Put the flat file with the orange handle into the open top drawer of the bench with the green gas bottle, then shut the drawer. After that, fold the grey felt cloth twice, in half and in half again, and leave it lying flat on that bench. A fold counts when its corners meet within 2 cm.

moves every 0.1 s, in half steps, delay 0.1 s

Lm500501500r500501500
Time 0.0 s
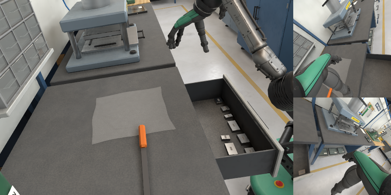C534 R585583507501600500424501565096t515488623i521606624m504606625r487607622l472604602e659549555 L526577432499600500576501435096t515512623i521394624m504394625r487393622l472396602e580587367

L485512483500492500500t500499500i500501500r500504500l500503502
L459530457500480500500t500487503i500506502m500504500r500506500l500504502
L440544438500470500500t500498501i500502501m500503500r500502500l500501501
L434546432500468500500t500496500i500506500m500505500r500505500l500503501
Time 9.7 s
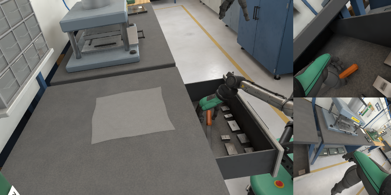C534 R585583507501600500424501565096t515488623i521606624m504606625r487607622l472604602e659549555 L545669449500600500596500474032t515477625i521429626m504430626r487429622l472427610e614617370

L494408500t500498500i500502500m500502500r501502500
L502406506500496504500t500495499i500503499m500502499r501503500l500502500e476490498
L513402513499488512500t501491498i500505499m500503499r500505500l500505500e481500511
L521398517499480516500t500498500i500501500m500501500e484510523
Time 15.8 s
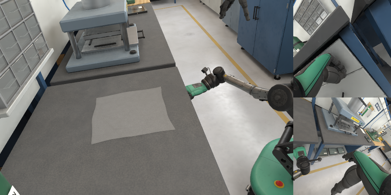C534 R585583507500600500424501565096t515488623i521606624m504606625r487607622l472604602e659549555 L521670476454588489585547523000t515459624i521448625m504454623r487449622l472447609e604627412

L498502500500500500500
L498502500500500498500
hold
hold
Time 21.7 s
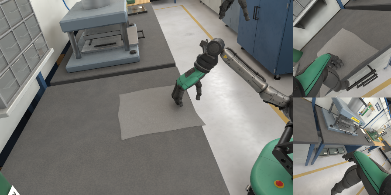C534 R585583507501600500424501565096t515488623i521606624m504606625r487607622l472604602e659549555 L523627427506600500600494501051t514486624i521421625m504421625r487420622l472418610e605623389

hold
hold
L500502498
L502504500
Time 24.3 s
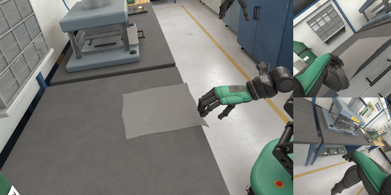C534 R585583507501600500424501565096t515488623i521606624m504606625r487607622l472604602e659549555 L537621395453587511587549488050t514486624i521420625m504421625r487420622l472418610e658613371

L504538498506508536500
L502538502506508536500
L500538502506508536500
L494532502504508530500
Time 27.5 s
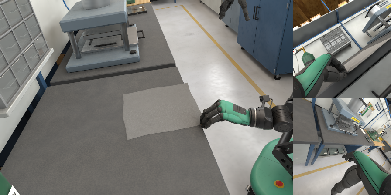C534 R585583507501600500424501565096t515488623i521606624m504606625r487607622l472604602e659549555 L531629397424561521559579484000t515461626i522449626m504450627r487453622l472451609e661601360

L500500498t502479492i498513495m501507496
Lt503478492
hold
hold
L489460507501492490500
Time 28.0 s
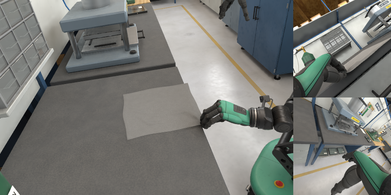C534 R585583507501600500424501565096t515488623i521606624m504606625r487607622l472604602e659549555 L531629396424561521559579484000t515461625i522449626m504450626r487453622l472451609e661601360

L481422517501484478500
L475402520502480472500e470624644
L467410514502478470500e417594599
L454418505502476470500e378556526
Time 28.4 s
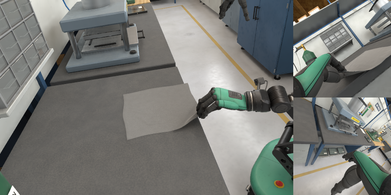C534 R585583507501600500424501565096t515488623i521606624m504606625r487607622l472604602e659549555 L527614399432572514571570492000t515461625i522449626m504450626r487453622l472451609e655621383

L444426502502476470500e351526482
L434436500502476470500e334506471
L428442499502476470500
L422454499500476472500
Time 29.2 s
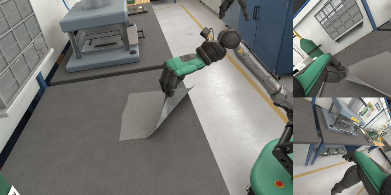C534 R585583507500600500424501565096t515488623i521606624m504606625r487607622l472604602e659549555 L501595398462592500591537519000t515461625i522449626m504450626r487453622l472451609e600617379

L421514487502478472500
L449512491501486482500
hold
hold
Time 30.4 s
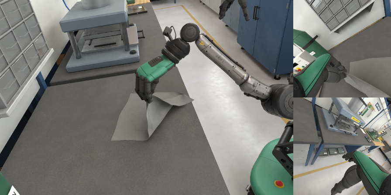C534 R585583507501600500424501565096t515488623i521606624m504606625r487607622l472604602e659549555 L486597395479598497592520532000t515461625i522449626m504450626r487453622l472451609e583605381

L478516493500502494500
L457532485501504490500
L447542480501506488500
L447546482501506488500
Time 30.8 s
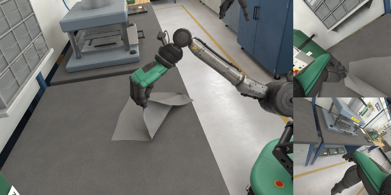C534 R585583507501600500424501565096t515488623i521606624m504606625r487607622l472604602e659549555 L481601394484599498594516531000t515461625i522449626m504450626r487453622l472451609e581604381

L451548483501506488500
L453548483501506488500
L455550483501504488500
L459548485501504488500
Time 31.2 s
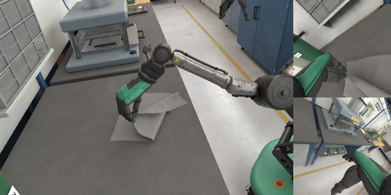C534 R585583507500600500424501565096t515488623i521606624m504606625r487607622l472604602e659549555 L470613390495600499596505527000t515461625i522449626m504450626r487453622l472451609e574597384

L475532490
L490512495500502498500
hold
hold
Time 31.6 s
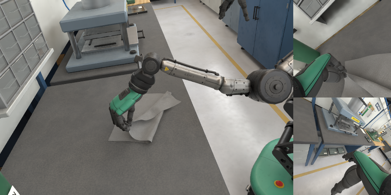C534 R585583507501600500424501565096t515488623i521606624m504606625r487607622l472604602e659549555 L467617389499600500597502525000t515461625i522449626m504450626r487453622l472451609e572595386

L500498500
hold
L492502499500502502500
L478506497499504508500
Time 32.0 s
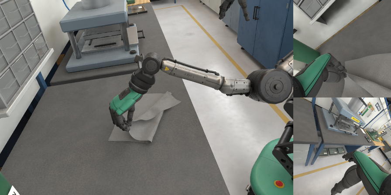C534 R585583507501600500424501565096t515488623i521606624m504606625r487607622l472604602e659549555 L467617389498600499597502525000t515461625i522449626m504450626r487453622l472451609e572595386

L466510494497506512500
L462512492497506512500
L470510494497506510500
hold
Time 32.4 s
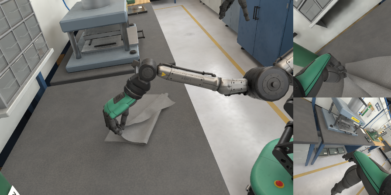C534 R585583507501600500424501565096t515488623i521606624m504606625r487607622l472604602e659549555 L459619387491600498597510520000t515461625i522449626m504450626r487453622l472451609e570593388

hold
hold
hold
hold
hold
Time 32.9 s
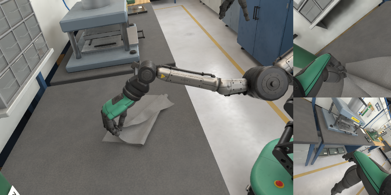C534 R585583507501600500424501565096t515488623i521606624m504606625r487607622l472604602e659549555 L459619387490599498597511520000t515461625i522449626m504450626r487453622l472451609e570593388

L500498498
L500496498
hold
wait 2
L502478504500506506500
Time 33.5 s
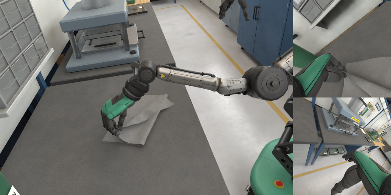C534 R585583507501600500424501565096t515488623i521606624m504606625r487607622l472604602e659549555 L459619387490599498597511520000t515461625i522449626m504450626r487453622l472451609e570593388

L501458508497510514500
L495460508497512516500
L486478507499510512500
L474502504500506506500
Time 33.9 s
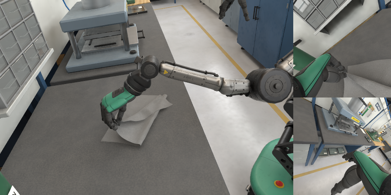C534 R585583507501600500424501565096t515488623i521606624m504606625r487607622l472604602e659549555 L458613388481598497597519513000t514461625i522449626m504450626r487453622l472451609e571594386

L470520502
L480520501
hold
L502500500500500502500
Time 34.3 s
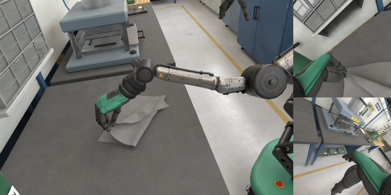C534 R584583507501600500424501565096t515488623i521606624m504606625r487607622l472604602e659549555 L453615389480598498597520512000t514461625i522449626m504450626r487453622l472451609e569592388

L502498500
hold
hold
hold
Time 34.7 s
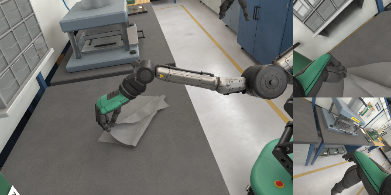C534 R585583507501600500424501565096t515488623i521606624m504606625r487607622l472604602e659549555 L453615389479598498597521512000t514461625i522449626m504450626r487453622l472451609e569592388

L492514493500504500500
L485530487500508500500
L483538487500510500500
L487536489500508500500
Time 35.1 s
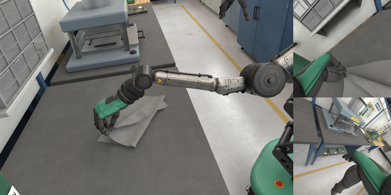C534 R585583507501600500424501565096t515488623i521606624m504606625r487607622l472604602e659549555 L451619387479598498597521508000t514461625i522449626m504450626r487453622l472451609e569591389

L492534493
L498530496t502479492
L502518498t502485494i499508497m500504497r500498500l500498500
Lt501495498i499500499m500498499r500493500l500494500
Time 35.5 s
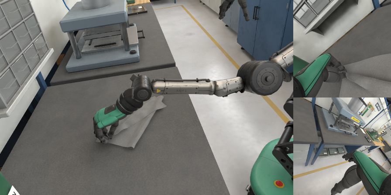C534 R585583507501600500424501565096t515488623i521606624m504606625r487607622l472604602e659549555 L450626386479598499598521506000t514461625i522449626m504450626r487453622l472451609e567590390

Lt501502499i499494500m500494499r500493499l500493500
Lt501503500i499493500m500493500r500492500l501494500
Lt501505500i500494500m500495500l500494500
Lt500503500i500497500m500498500l500496500
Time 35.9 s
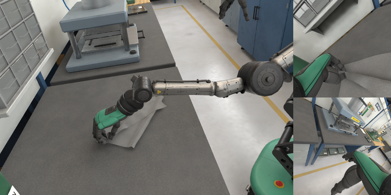C534 R585583507501600500424501565096t515488623i521606624m504606625r487607622l472604602e659549555 L450626386479598499598521506004t515462625i521443626m504443625r487444621l473443609e568590390

Lt500501500i500500499
Lt500502500i500499500m500498500r500497500l500497500
Lt500502500i500498500l500497500
Lm500498500
Lt500501500
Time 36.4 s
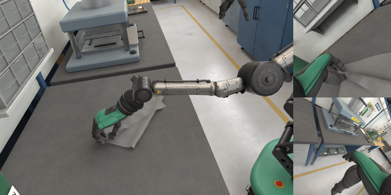C534 R585583507501600500424501565096t515488623i521606624m504606625r487607622l472604602e659549555 L450626386479598499598521506010t515466625i521441625m504441625r487440622l473438609e568590390

Lt500502500i500498500m500498500r500498500l500498500
Lt500503500i500497500m500497500r500497500l500497500
Lt500503500i500497500r500497500
hold
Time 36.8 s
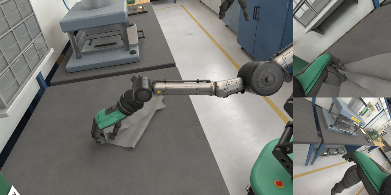C534 R585583507501600500424501565096t515488623i521606624m504606625r487607622l472604602e659549555 L450626386479598499598521506015t515468624i521438625m504438625r487437622l472435609e568590390

Lt500502500i500498500m500498500r500498500l500498500
Lt500503500i500497500m500497500r500497500l500497500
Lt500503500m500497500
hold
L498500500500500502500
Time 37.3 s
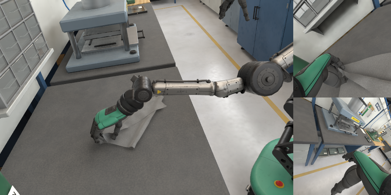C534 R585583507501600500424501565096t515488623i521606624m504606625r487607622l472604602e659549555 L450626386479598499598521506023t515472624i521434625m504434625r487434622l472432609e568590390

L482498507499500508500
L465492514499500514500t500502500i500498500m500498500r500498500l500498500
L461474517499500518500t500503500i500497500m500497500r500497500l500497500
L471454516499500518500i500498500m500498500r500498500l500498500
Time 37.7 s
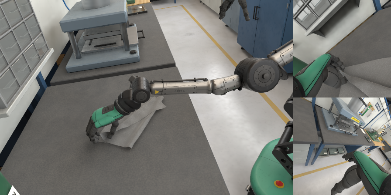C534 R585583507501600500424501565096t515488623i521606624m504606625r487607622l472604602e659549555 L445625387473596499596527506025t515473624i521433625m504433625r487432622l472430609e566588393

L495438520499502512500t500506500i500494500m500494500r500494500l500494500
L520432525500502504500t501502500i500498500m500498500r500498500l500498500
L554444538499504490500t501507500i500494500m500494500r500494500l500494500
L581464549499506478500t500502500i500498500m500498500r500498500l500498500
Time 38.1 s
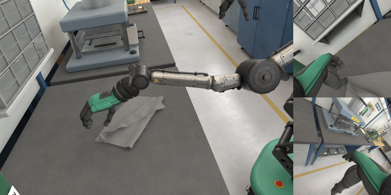C534 R585583507501600500424501565096t515488623i521606624m504606625r487607622l472604602e659549555 L445613392467594498594533505034t515478624i521428625m504428625r487428622l472426609e567589392

L594480556500508470500t500507500i500493500m500494500r500493500l500493500
L598490557502508470500m500495500
L599498555502506472500
L601506553500506476500t500502500
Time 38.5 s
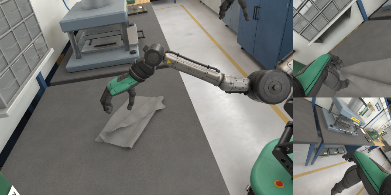C534 R585583507501600500424501565096t515488623i521606624m504606625r487607622l472604602e659549555 L465609403484599499599516500048t515484624i521422625m504422625r487421622l472419610e572596387

L601508551499506478500e529528482
L603512553501506478500
L603512553502506476500
L595512550501506478500
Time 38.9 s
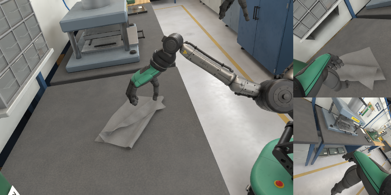C534 R585583507501600500424501565096t515488623i521606624m504606625r487607622l472604602e659549555 L486611414498600500600502496050t515486624i521421625m504421625r487420622l472418609e579603384

L562508530501504484500
L525504512
L504500500500500496500
hold
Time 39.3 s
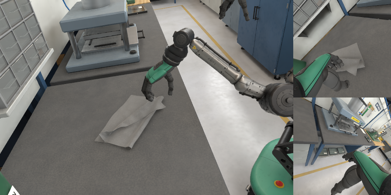C534 R585583507501600500424501565096t515488623i521606624m504606625r487607622l472604602e659549555 L497612419507600500600493494050t515486624i521421625m504421625r487420622l472418609e582606384

L496502494500502500500
L476510464500512500500
L454522431500524500500
L446532414500528500500
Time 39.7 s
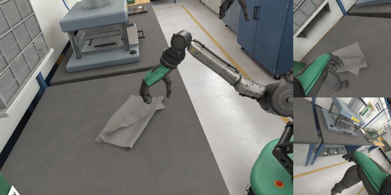C534 R585583507500600500424501565096t515488623i521606624m504606625r487607622l472604602e659549555 L492614413507600499599493486050t515486624i521421625m504421625r487420622l472418609e582604382

L451540423500526500500
L469546452500516500500
L487550481
L498540498500502502500
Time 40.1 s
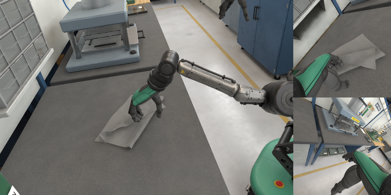C534 R585583507501600500424501565096t515488623i521606624m504606625r487607622l472604602e659549555 L485624402507600498596492474050t515486624i521421625m504421625r487420622l472418609e581603380

L502526500
L512512501
L524504502
L544502503
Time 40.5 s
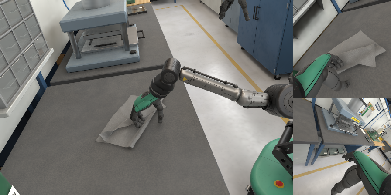C534 R585583507501600500424501565096t515488623i521606624m504606625r487607622l472604602e659549555 L486627402506600498596494473050t515486624i521421625m504421625r487420622l472418609e583605380

L560502506
L570502507
L574502507
L576502505
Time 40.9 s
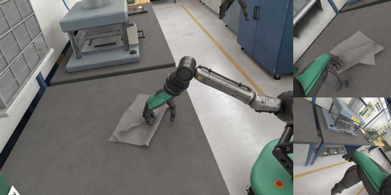C534 R585583507501600500424501565096t515488623i521606624m504606625r487607622l472604602e659549555 L500627403505600498596494473050t515486624i521421625m504421625r487420622l472418609e594612377

L576502505
L570502505
L560502506
L546502505
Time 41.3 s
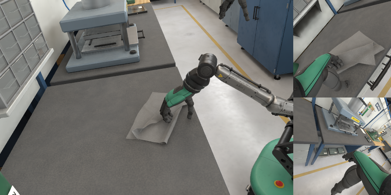C534 R585583507501600500424501565096t515488623i521606624m504606625r487607622l472604602e659549555 L514627404505600498596494473050t515486624i521421625m504421625r487420622l472418609e605617375

L532502502
L516502501
hold
hold
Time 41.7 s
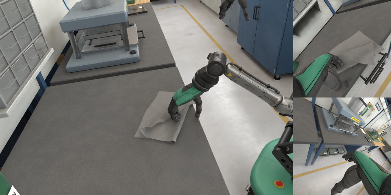C534 R585583507501600500424501565096t515488623i521606624m504606625r487607622l472604602e659549555 L518627404506600498596494473050t515486624i521421625m504421625r487420622l472418609e608618375

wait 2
Le501492488
Le500474464
Lm500499500e502458442
Le500448436
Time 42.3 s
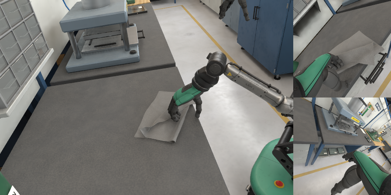C534 R585583507501600500424501565096t515488623i521606624m504606625r487607622l472604602e659549555 L518627404506600498596494473050t515486624i521421625m504421625r487420622l472418609e608613368

Le500444440
Li500501500e500440444
L500502498e497438448
Le495436454
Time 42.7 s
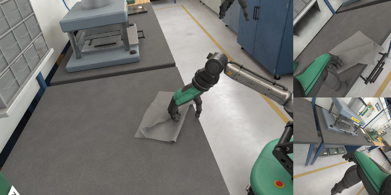C534 R585583507501600500424501565096t515488623i521606624m504606625r487607622l472604602e659549555 L518627404506600498596494473050t515486624i521421625m504420625r487420622l472418609e608601357

Le495436460
Le492434463
Le492436469
L500492500500498502500e496446476
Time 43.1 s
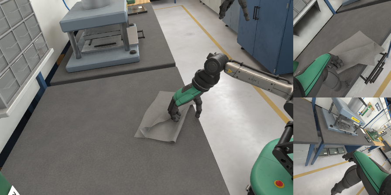C534 R585583507501600500424501565096t515488623i521606624m504606625r487607622l472604602e659549555 L518627404506600498596494473050t515486624i521421625m504420625r487420622l472418609e607588349

L502468502501498510500e511474485
L505450508505498522500e527502492
L513456519506496530500i500499500m500501500e540522497
L518476531508496535500
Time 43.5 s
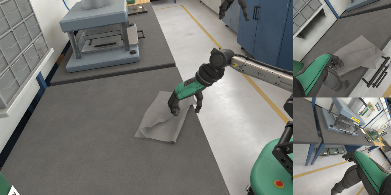C534 R585583507501600500424501565096t515488623i521606624m504606625r487607622l472604602e659548555 L518621405496600500597504474050t515486624i521421625m504420625r487420622l472418609e609585347

L521490541508496537500
L521496545508496537500
L521498545508496537500
L523496546508496537500
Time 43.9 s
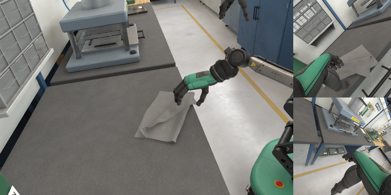C534 R585583507501600500424501565096t515488623i521606624m504606625r487607622l472604602e659549555 L521618414471595505593530478050t515486624i521421625m504421625r487420622l472418609e619592348

L523498546508496537500
L523498546509496539500
L523500542507496539500e563558544
L526504534508496537500
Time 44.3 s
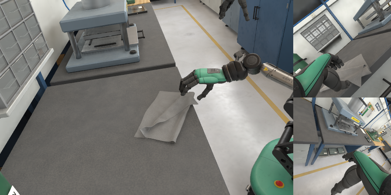C534 R585583507501600500424501565096t515488623i521606624m504606625r487607622l472604602e659549555 L526617424444582509581557485050t515486624i521421625m504421625r487420622l472418609e633606356

L533512518508496537500
L538522504508496537500e617538576
L534534498506496530500e611526579
L524548498503498522500e587520580
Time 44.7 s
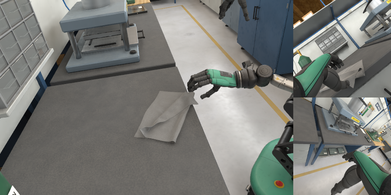C534 R585583507501600500424501565096t515488623i521606624m504606625r487607622l472604602e659549555 L532620427425565511565576491050t515486624i521421625m504421625r487420622l472418609e654614371

L508560499e548518561
L492562501e508514527
L476540502e470510492
L466516502i500501500e450504469
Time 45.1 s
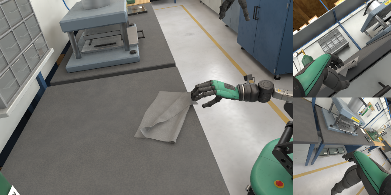C534 R585583507501600500424501565096t515488623i521606624m504606625r487607622l472604602e659549555 L531631427422562511561579491050t515486624i521421625m504421625r487420622l472418609e658618378

L466502502e441498460
L472496502t500496500i500504500m500503500r500504500l500503500e448494463
L486492501500500500500i500502500m500501500e470494474
L496490500t500499500r500502500l500502500e489494485
